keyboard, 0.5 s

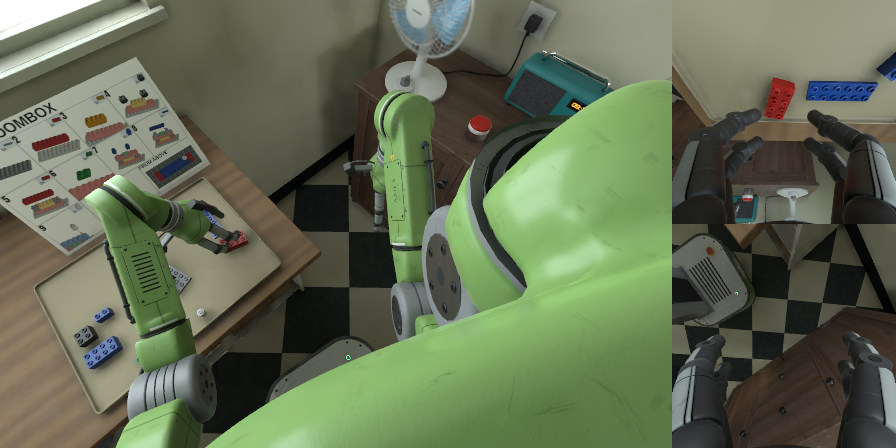R 102 621 390, -3 100 2, -10 -2 99, 126, tips 18 -74 147, 18 74 147, -18 74 147, -18 -74 147. L -268 661 328, 30 91 28, -68 0 73, 51, tips 19 33 146, 18 -34 147, -18 -33 147, -18 33 147. Base. Camera 1538, 0 89 46, 100 0 0

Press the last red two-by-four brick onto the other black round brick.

L> d21 f26 w2 e14 x1
